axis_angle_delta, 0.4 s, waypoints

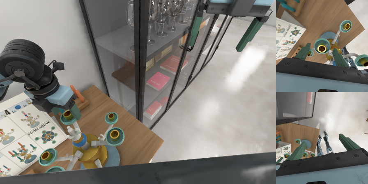R 430 -240 502, 0 -1 -100, -33 -94 1, 110. L 371 216 303, -1 0 -100, -33 -95 1, 75. Base. Camera 131 -6 667, 65 -5 -75, -8 -100 0

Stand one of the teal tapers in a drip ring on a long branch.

right position: 0.0 0.0 0.0
left position: 4.9 3.1 2.2; rotation: -0.01 -0.05 1.00 3.2
